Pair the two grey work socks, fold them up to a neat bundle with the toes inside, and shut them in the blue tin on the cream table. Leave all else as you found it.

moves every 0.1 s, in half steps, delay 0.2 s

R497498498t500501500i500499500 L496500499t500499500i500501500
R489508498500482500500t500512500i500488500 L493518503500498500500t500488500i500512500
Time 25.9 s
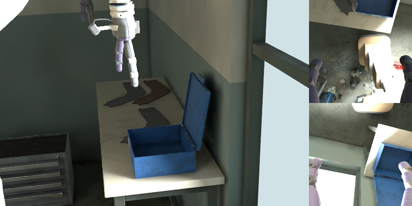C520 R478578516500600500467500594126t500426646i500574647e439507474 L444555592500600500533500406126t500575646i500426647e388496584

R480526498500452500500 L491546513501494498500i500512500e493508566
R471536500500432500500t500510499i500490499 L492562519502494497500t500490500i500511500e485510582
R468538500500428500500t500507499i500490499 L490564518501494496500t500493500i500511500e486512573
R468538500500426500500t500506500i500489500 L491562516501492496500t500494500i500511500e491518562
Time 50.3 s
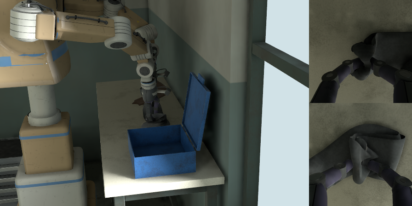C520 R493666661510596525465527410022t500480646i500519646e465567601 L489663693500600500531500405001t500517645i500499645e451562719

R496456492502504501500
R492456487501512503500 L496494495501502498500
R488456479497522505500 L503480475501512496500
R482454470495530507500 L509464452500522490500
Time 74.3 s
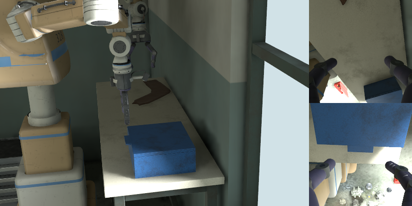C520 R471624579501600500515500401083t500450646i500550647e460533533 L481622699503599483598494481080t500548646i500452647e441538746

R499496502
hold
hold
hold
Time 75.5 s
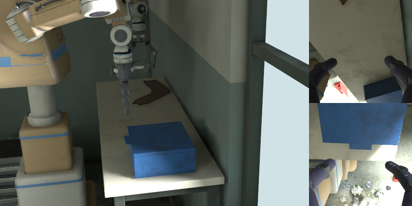C520 R471623580500600500515500401083t500450646i500550647e460531533 L481622699503599483598494481080t500548646i500452647e441538746

hold
hold
hold
hold
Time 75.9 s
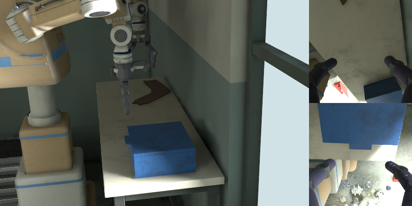C520 R471623580500600500515500401083t500450646i500550647e460531533 L481622699503599483598494481080t500548646i500452647e441538746

hold
hold
hold
hold
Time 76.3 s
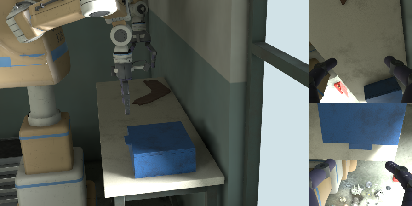C520 R471623580500600500515500401083t500450646i500550647e460531533 L481622699503599483598494481080t500548646i500452647e441538746

done
